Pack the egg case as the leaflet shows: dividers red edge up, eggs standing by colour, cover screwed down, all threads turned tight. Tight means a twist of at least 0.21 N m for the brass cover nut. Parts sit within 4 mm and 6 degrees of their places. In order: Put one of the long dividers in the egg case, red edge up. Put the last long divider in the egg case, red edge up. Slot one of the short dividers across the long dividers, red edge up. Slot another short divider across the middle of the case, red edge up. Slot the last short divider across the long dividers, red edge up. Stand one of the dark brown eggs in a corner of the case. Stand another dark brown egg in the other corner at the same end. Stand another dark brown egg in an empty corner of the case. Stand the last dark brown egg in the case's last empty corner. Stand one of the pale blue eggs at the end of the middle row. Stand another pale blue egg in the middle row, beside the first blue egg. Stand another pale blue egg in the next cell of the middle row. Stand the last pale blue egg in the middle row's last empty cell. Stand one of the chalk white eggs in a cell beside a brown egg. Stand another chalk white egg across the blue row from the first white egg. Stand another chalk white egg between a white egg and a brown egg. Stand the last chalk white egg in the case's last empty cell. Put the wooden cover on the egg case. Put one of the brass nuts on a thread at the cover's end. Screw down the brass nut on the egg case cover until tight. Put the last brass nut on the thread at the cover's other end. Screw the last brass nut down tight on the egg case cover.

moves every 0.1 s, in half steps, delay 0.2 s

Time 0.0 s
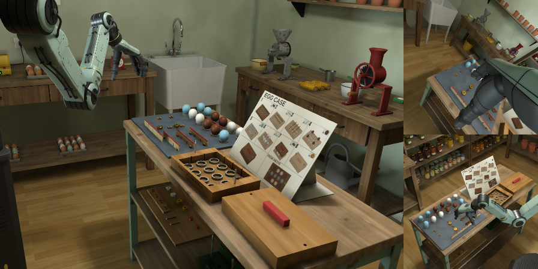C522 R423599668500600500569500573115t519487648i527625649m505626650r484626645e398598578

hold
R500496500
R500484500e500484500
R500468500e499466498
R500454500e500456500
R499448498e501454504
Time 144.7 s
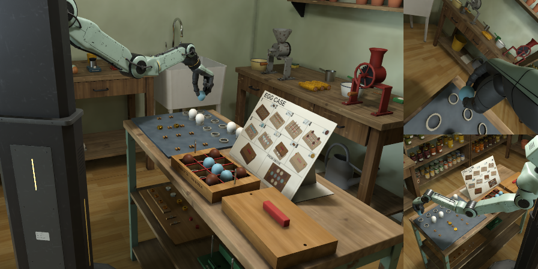C522 R507633739501600501576499565029t519533648i531582650m507580649r486550571e432589649

R509490401499522503500r500501498
R510498396498522501500
R511500394498520501500
R509502395499518503500
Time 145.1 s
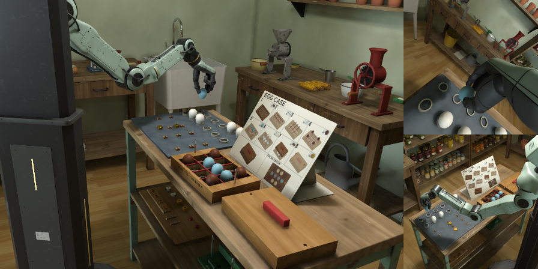C522 R508628720501600501584499554029t519533648i531582650m507580649r486551568e429600638

R509502395497520503500
R511502394496520501500
R511500394498518501500
R509500395498518501500
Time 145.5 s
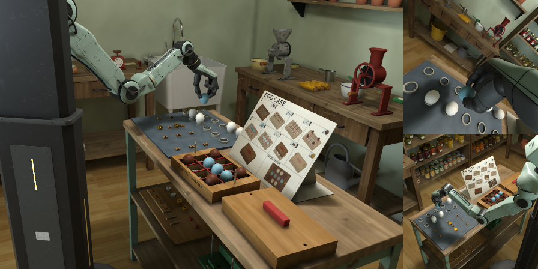C522 R510628697500600501591499541029t519533648i531582650m507580649r486551567e426609626

R509502395498520501500
R509502395498522501500
R509500395498522501500
R507500395499522503500
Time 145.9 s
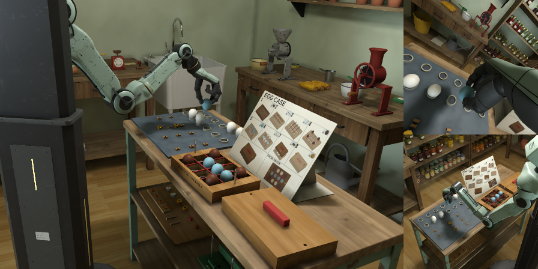C522 R512628674501600501596499527029t519533648i531582650m507580649r486551567e423615616

R507502393499522503500
R505502394496524501500
R505500394498524501500
R503500394498522501500
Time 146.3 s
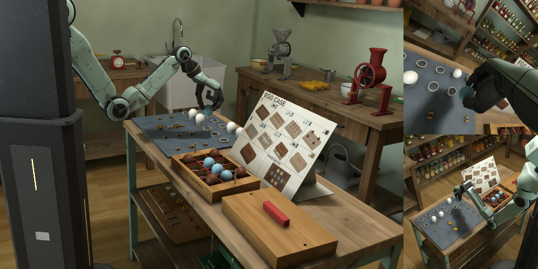C522 R513628648500600501600500508029t519533648i531582650m507580649r486551567e420619607

R500500393498520501500
R498500394498516501500
R496500394498512501500
R493500395498512501500
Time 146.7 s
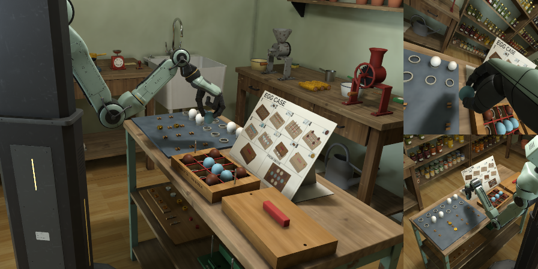C522 R513628627500600501600500495029t519533648i531582650m507580649r486551567e417622599

R485502398498516501500
R479500398498518501500
R476508403498518501500
R478522410498518501500
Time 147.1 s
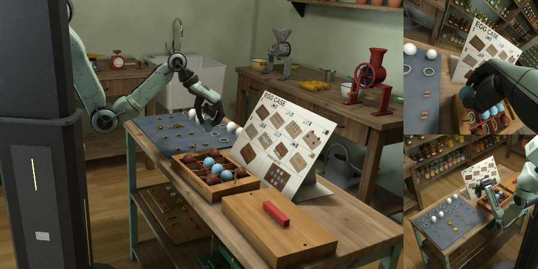C522 R511628604500600501599500484029t519533648i531582650m507580649r486551567e412624591

R482540428498514501500
R491556459
R497560484
R499548496
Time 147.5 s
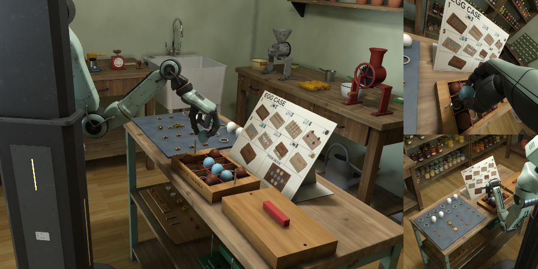C522 R506635586500600501596500473029t519533648i531582650m507580649r486551567e404627587

R498528501
R498512501
R500502500
hold
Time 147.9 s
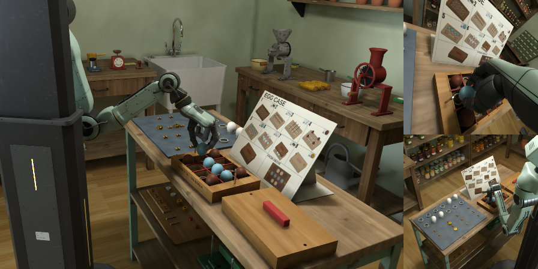C522 R506644585500600500596500473029t519533648i531582650m507580649r486551567e400628586

hold
R500516500
R499534498
R499536498
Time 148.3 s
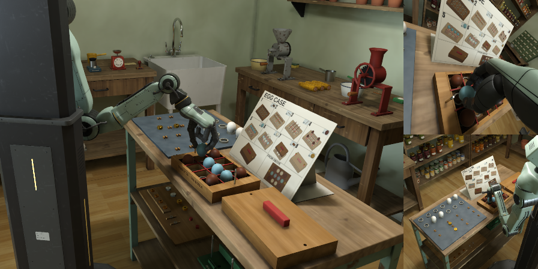C522 R506645585500600500596500473029t519533648i531582650m507580649r486551567e399628586

R500532500t501510498i499494499m501495499
R500522500t500503500i500498500m500498500
R500512500t500499500i500501500m500501500
hold
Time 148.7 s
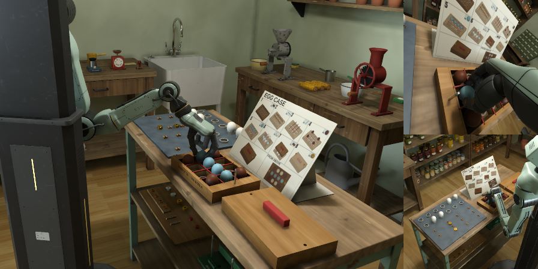C522 R506652585500600500596500473030t519532648i531582650m508580650r486551567e397628586

Ri500501500m500502500
Rt500499500i500501500
Rt500497500i500503500m500503500
Rt500493500i500507500m500506500r500499504
Rt500493500i500506500m500506500r500497507
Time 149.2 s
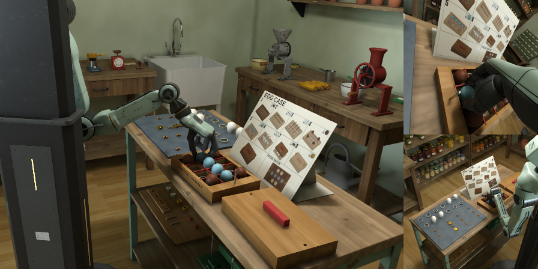C522 R506653585500600500596500473033t519531648i531584650m508582650r486551567e396628586

Rt500496500i500503500r500498509
R500498500i500499500r500499507
R500478500i500499500r500500505
R500452500r500500503
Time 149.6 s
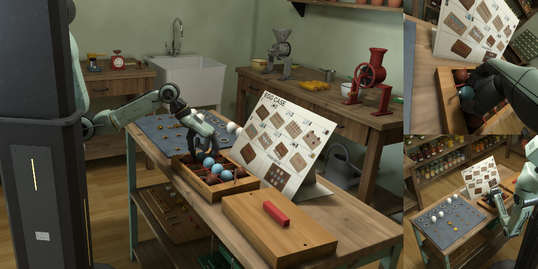C522 R506653585500600500596500473046t519524648i531590650m508588650r486549575e396628586

R502426508r500500502
R505410517
R513418542
R523438568
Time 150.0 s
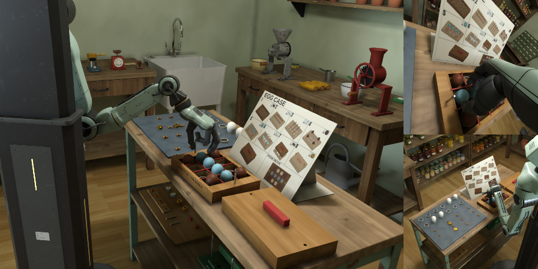C522 R506640586501600500596499473045t519524648i531589650m508588650r486549579e403627587

R536466587
R546488595
R552498593500498500500
R556498592
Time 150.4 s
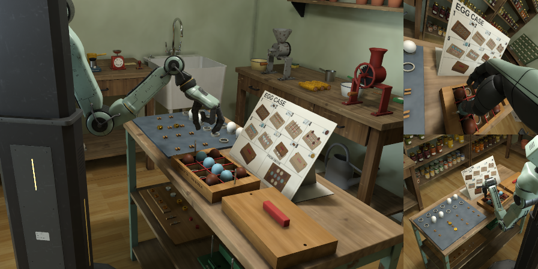C522 R514629604500600499596500473045t519524648i531589650m508588650r486549579e416623594

R557498589502498499500
R559500588
R563500587
R563500587501498497500
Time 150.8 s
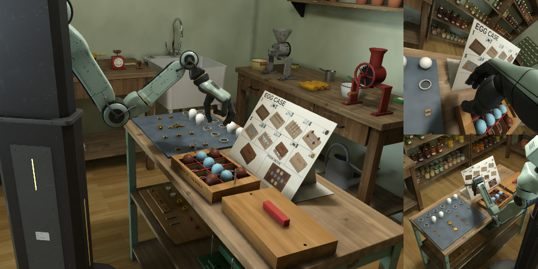C522 R525629622499600499597500474045t519524648i531589650m508588650r486549579e428616603

R562500585
R562502585501498497500
R561514582
R556532573501498497500
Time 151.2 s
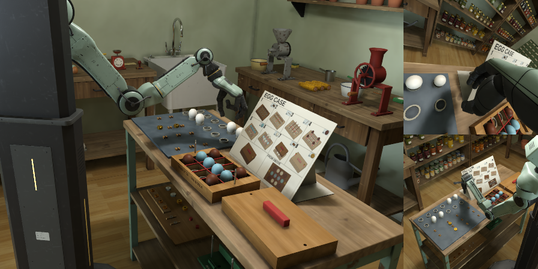C522 R539629641499600499597501475045t519524648i531589650m508588650r486549579e439606614

R539550553
R524560530
R510554513
R503538503
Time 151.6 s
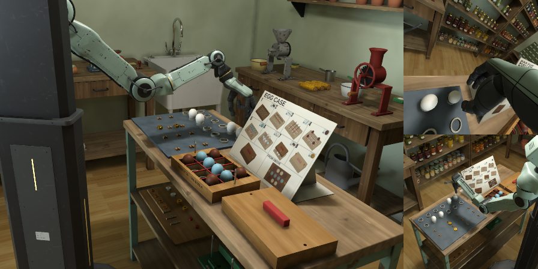C522 R550638655499600499597501476045t519524648i531589650m508588650r486549579e445598620

R499522498
R499508498
hold
hold
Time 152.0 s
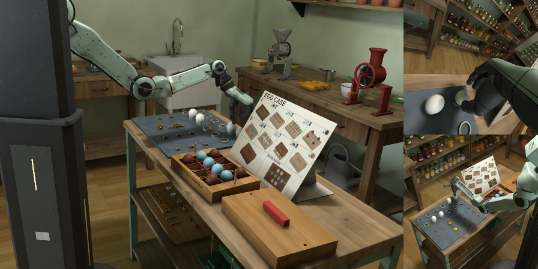C522 R551645656500600500597500476045t519524648i531589650m508588650r486549579e444599620

R499518498t500503500i500497500m501497500
R499534496t501503500i500499500m501498500
R497536497t501507499i500497500m500496499r500500498
R499528498t500501500m500498500r500500501
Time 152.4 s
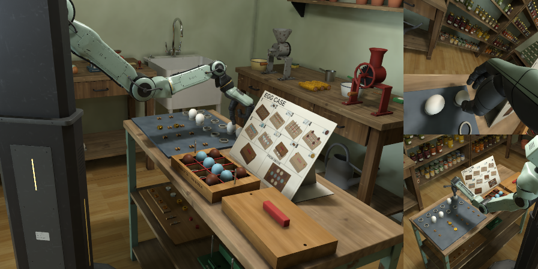C522 R551648656500600500597500476043t519525648i531587650m508587650r486549579e444600619

R499520498i500499500m500499500r500500501
R500510500t500504500i500497500m500497500r500500499
R498504501t500501500i500498500m500499500r500499500
Rt500504500i500498500m500498500r500500499
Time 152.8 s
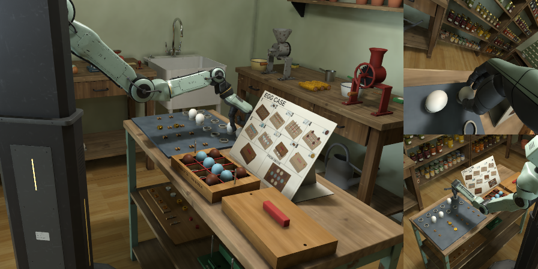C522 R551653656500600500597500476038t520528648i531585650m508585650r486549580e444600619

Rt500498500m500501500r500500501
hold
Rt500500501i500499500m500499500
Rt500504500i500495500m500496500
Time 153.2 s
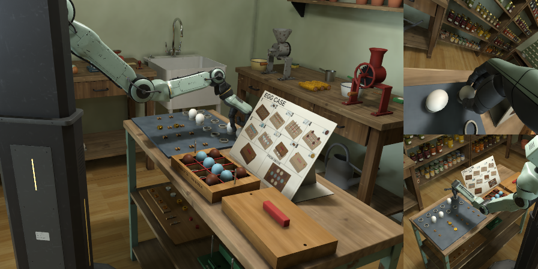C522 R550653656500600500597500476035t520529648i531583650m508583650r486548579e443600619

Rt500504500
Rt500501500i499500500m500495500
Rt500504499i499499499m500499499
R500500500t501510498i499496499m500497499r500500498
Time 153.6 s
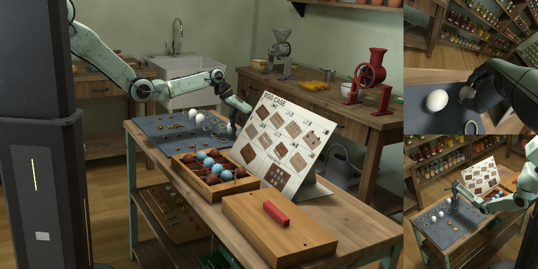C522 R550653656500600500597500476032t519530649i531581650m508581650r486548579e443600619

Rt501515497i500493499m500496498r500500496
Rt501511498i500495499m500496499
R500496500i500494499r500500496
R500476500r500500497
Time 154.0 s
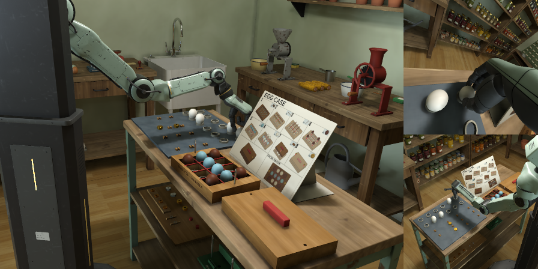C522 R550653656500600500597500476030t520532649i531581650m508581650r486549576e443600619

R499450498r500500497
R492426488t501511497m500495498r500501497
R483418474t501512497i499493498r500501497
R467438447t501514497i499492498m499494498r500501497
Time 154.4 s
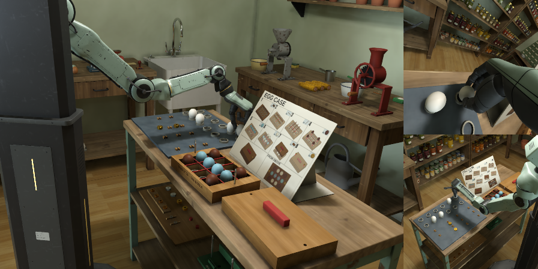C522 R550646655500600500597500476030t520532649i531581650m508581650r486549573e443601618

R451468423t501515497m499493498r500501497
R443490411
R442498409499502503500i498492498r500501498
R444502408t501514496r500502499
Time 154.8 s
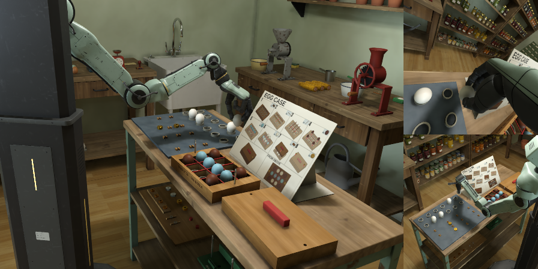C522 R542635642501600500597499476029t520532649i531581650m508580650r486550569e436609610

R446502408
R448502407
R451502404501502502500
R454502401
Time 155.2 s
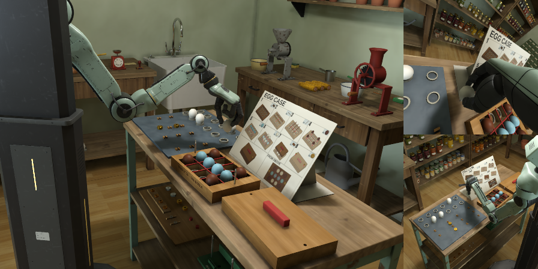C522 R530634622501600500597499475029t520532648i531581650m507580650r486552568e425618600

R458502400
R463502401
R467500399498502501500
R470500398
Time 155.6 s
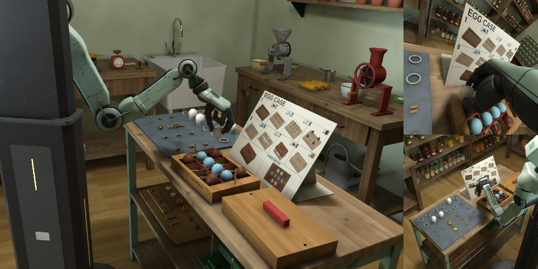C522 R520635601501600501597500475029t520532648i531581650m507580650r486552568e416623591

R472500398
R475500399
R476500396499502503500
R479500398
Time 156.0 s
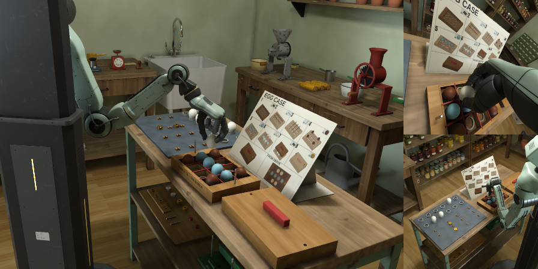C522 R513635578501600501597499474029t519532648i531581650m507580650r486552568e410625584

R481504405
R484522429
R490538455
R496540480
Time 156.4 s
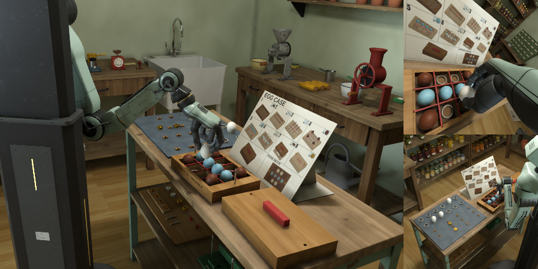C522 R509636557500600501596500473029t519532648i531581650m507580650r486552568e408625578

R499534496
R498520501
hold
hold
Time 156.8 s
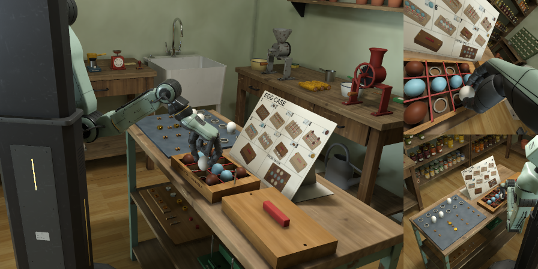C522 R508644553500600500596500473029t519532648i531581650m507580650r486552568e404626578

hold
R500516500
R501534497
R499538498
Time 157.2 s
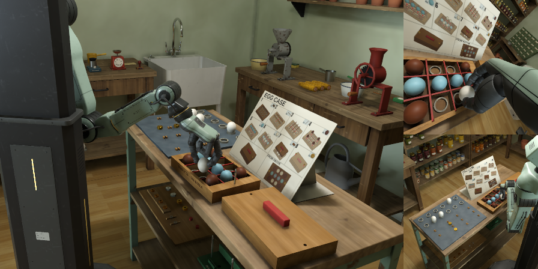C522 R508644553500600500596500473029t519532648i531581650m507580650r486552568e404626579

R500530500t500510497i499493498m500495498
R500520500t500504499i500498499m500498499
R500512500t500499500i500501500m500501500
hold
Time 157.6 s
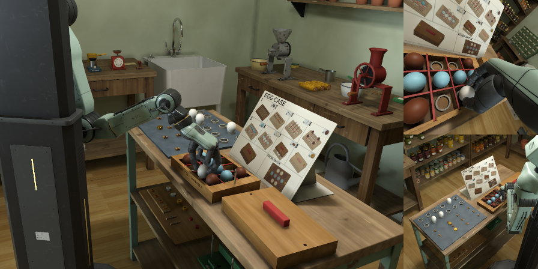C522 R508652552500600500596500473030t519531648i531581650m507580649r486552568e401627579

Ri500501500m500501500
Rt500499500i500501500m500502500
Rt500497500i500503500m500504500
Rt500493500i500507500m500508500r500498503
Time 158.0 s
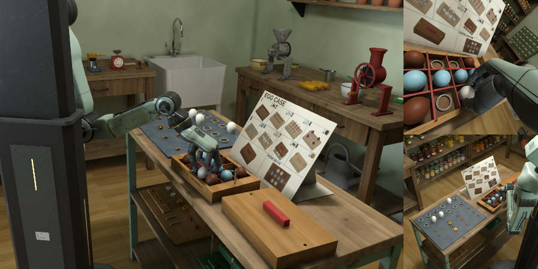C522 R508653552500600500596500473033t519530648i531583650m507581650r486552568e401627579

R500494500i500506500m500506500r500497507
R500474500i500503500r500497508
R503452510m501501500r500498508
R510448539
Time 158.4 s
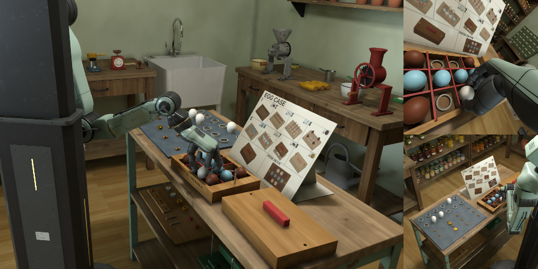C522 R508652552500600500596500473045t519524648i531589650m507588650r486550572e402627579

R519458567r500500503
R524478591
R527494600r500500501
R528498602
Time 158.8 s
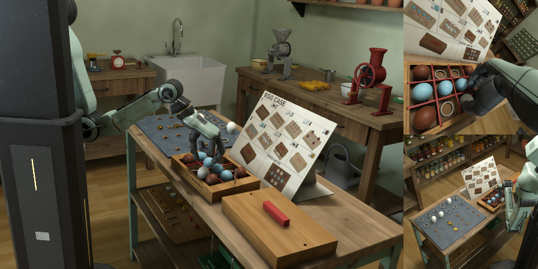C522 R511642563500600500596500473046t519523648i531589650m508589650r486548579e407626582

R528498602502498499500
R528502602
R530500602
R528500602
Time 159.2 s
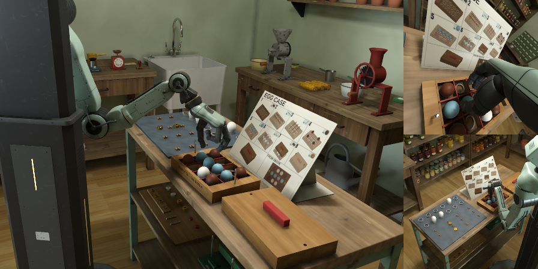C522 R517642586500600500596500474046t519523648i531589650m508589650r486548579e412625588

R528500604500498500500
R528500602
R528498602
R528498602
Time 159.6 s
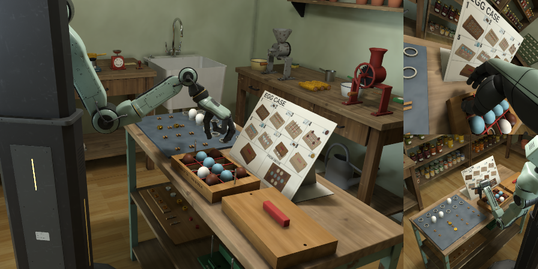C522 R523642609499600499597500474046t519523648i531589650m508589650r486548579e419621596

R528500602501498497500
R528500602
R528498602502498499500
R528498602
